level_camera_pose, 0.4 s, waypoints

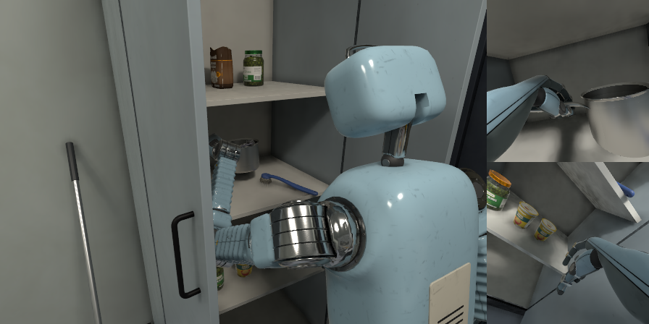R 300 725 847, 2 99 11, -29 -10 95, 25, tips 16 52 128, 25 119 127, 5 67 96, -11 120 122, -27 130 106. L -100 352 1076, 17 80 58, 57 40 -72, 0, tips 17 -85 123, 24 -98 127, 6 -93 126, -11 -94 122, -27 -113 107. Camera 1373, -1 34 94, 100 2 0
R575681462502599511471490595025t500500500i500500500m500500500r500500500l500500500 L475588519517580558557540428000t500500500i500500500m500500500r500500500l500500500

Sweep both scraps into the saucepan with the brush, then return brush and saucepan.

R575659461502599511471490595025m500499499 L476587518518579559557540429000t501493497i499507497m500502500r500499500
